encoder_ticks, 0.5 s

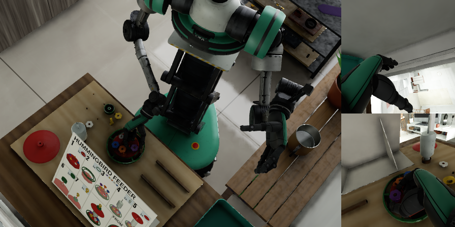R joints 5 19 -47 101 -38 -63 133, 471 -58 70, 61 42 -67, 57 -82 1, 22, tips 15 21 124, 15 72 126, 7 44 74, -10 40 66, -21 39 60. L joints 51 23 12 121 24 -88 110, 530 323 673, 83 -55 10, -55 -78 31, 96, tips 15 12 123, 21 -106 124, 4 -106 125, -13 -107 122, -28 -104 102. Torso joints 377. Base. Camera 1011 224 1628, -43 -13 -89, -47 88 10
2107,2264,1517,3193,1616,1330,3564,22,15,21,124,15,72,126,7,44,74,-10,40,66,-21,39,60,2624,2310,2186,3419,2321,1048,3301,96,15,12,123,21,-106,124,4,-106,125,-13,-107,122,-28,-104,102,377,0,0,2048

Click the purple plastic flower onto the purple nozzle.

2108,2263,1517,3192,1616,1330,3564,14,15,25,124,15,65,126,6,44,75,-10,40,66,-21,39,59,2623,2310,2186,3419,2321,1049,3300,96,15,12,123,21,-106,124,4,-106,125,-13,-107,122,-28,-104,102,377,0,0,2048
